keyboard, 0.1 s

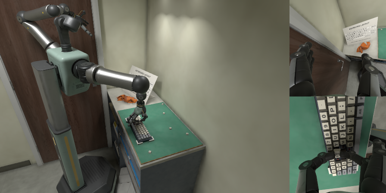R -26 812 1057, -6 100 -3, -93 -6 -36, 9, tips 0 -15 129, 23 92 138, 0 12 131, -23 91 137. L -467 197 1484, 45 64 62, 47 41 -78, 126, tips 0 76 145, 23 -74 147, 0 -74 147, -23 -74 147. Base. Camera 871, 1 48 88, 100 -2 0

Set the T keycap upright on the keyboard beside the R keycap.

R> d1 f3 x9
